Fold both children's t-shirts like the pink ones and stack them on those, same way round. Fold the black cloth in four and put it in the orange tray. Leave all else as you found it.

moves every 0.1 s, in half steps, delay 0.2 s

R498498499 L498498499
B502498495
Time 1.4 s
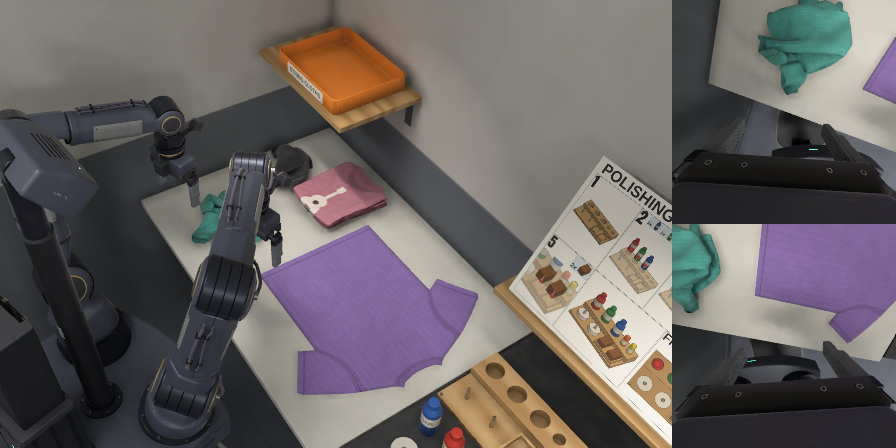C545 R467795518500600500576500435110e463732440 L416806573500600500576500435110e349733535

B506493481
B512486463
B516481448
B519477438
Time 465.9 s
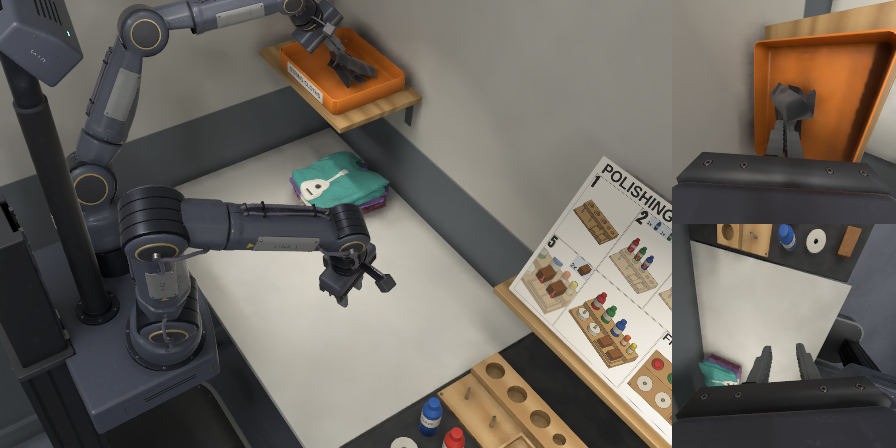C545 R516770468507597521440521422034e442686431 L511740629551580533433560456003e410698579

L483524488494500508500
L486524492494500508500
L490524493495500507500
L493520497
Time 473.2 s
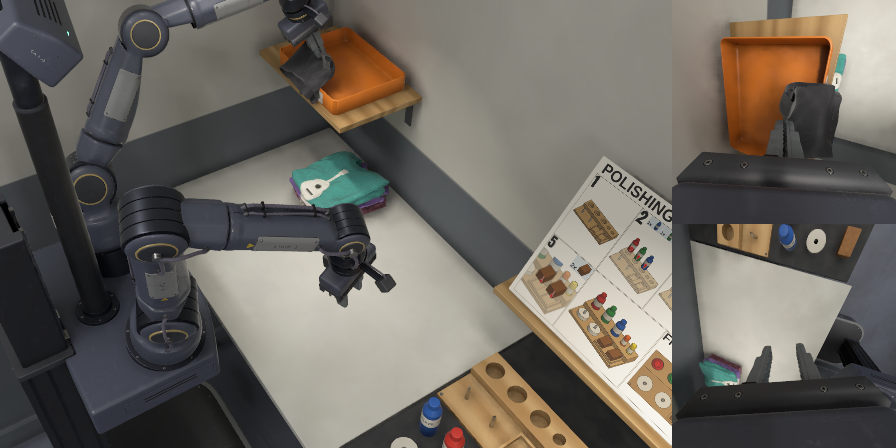C545 R516770468507597521440521423034e442686431 L501738623533592522423540449003e411699579

L526516520504500495500
L525516517502500494500
L523514517502500494500
L523512517504500495500
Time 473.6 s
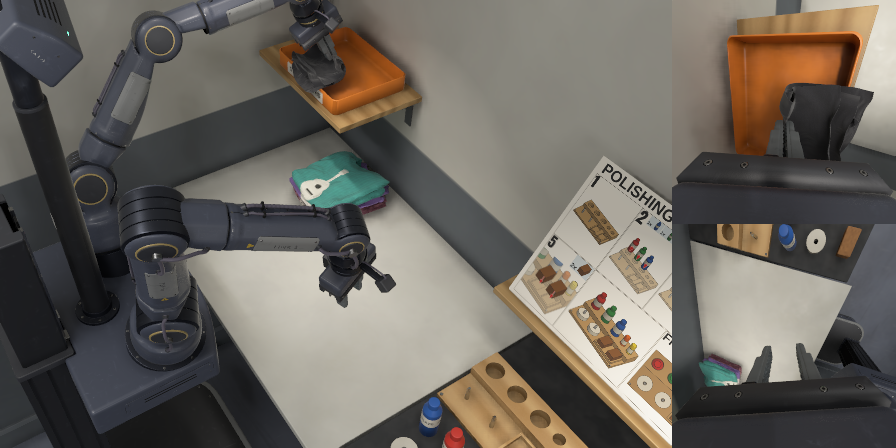C545 R516770468507597521440521423034e442686431 L508742627536590524425543451003e416703580

L523512517505500493500
L525512517505500493500
L523512517503500493500
L521512516503500493500
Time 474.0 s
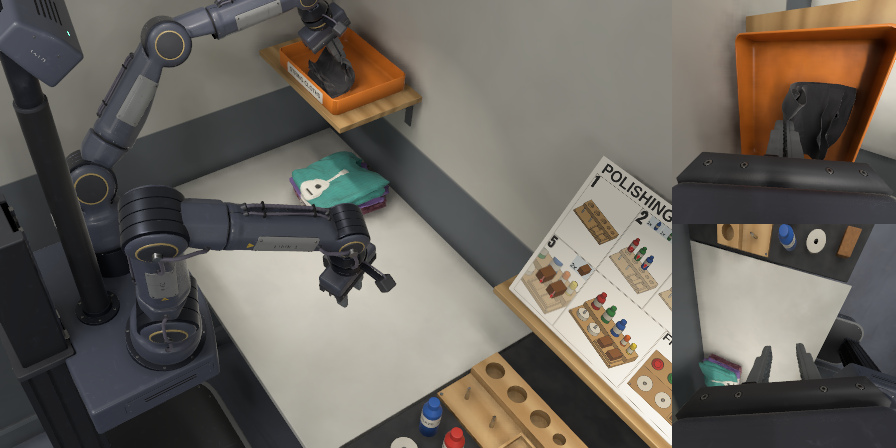C545 R516770468507597521440521423034e442686431 L513745631539588526426547452003e420706582

L519510512505500493500
L519510512505500493500
L517510512
L515510511502500496500
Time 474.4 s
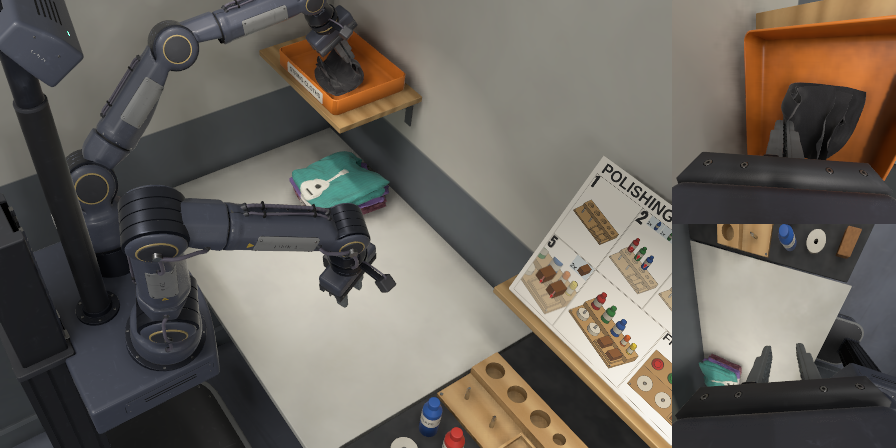C545 R516770468507597521440521422034e442686431 L518748634543585528429552453003e423709583

L513508510502500496500
L512508507503500497500
L510508507503500497500
L510508507502500496500
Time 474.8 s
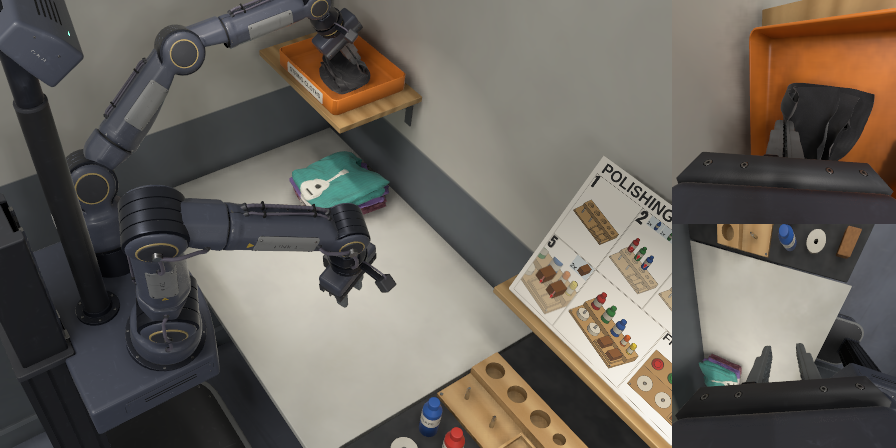C545 R516770468507597521440521423034e442686431 L522750637546584530430555454003e426713584

L508508508502500496500
L507506505502500496500
L501502503
L497500501
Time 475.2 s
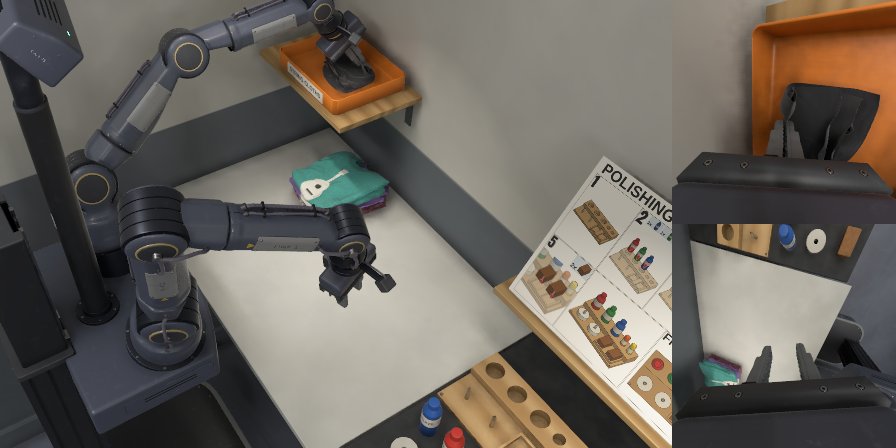C545 R516770468507597521440521422034e442686431 L525753638548582531431557455003e428715584

hold
hold
L498500499501500498504
L498502499502500496505
L496500498504500495500
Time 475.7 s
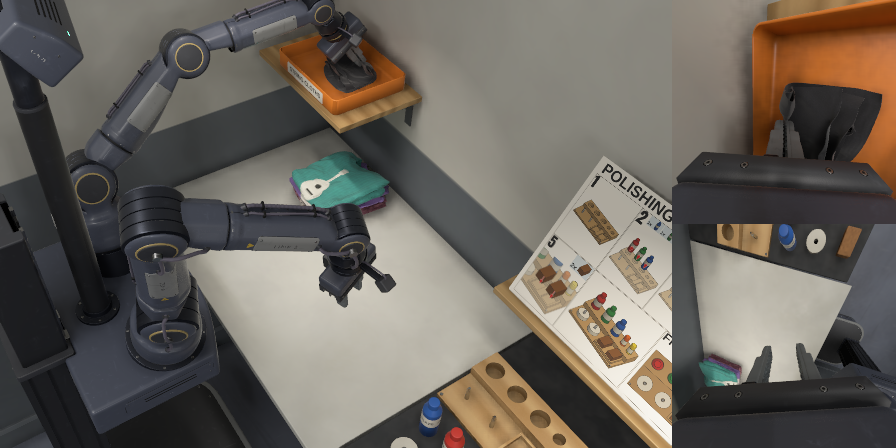C545 R516770468507597521440521423034e442686431 L525753639548582532432558455003e428715584

L496498500504500495510
L498498499
L501496503501500498507
L503494503
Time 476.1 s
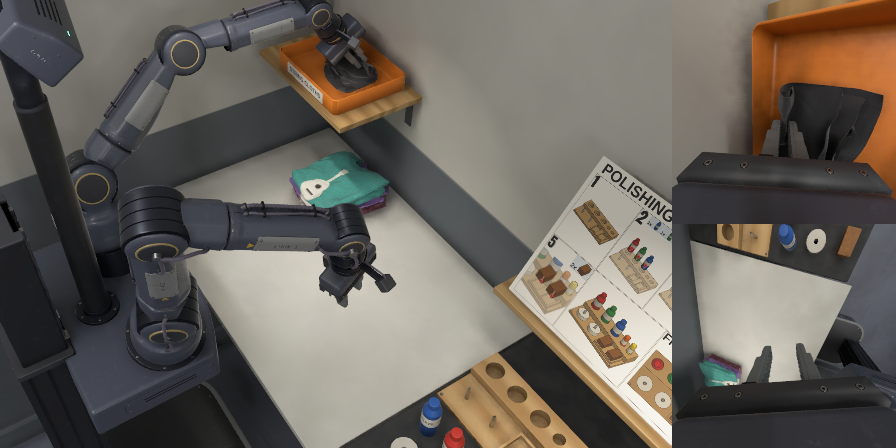C545 R516770468507597521440521422034e442686431 L525753639550580533433560456013e425713584

L503492503501500498507
L504492502
L506492502501500498507
L506492502
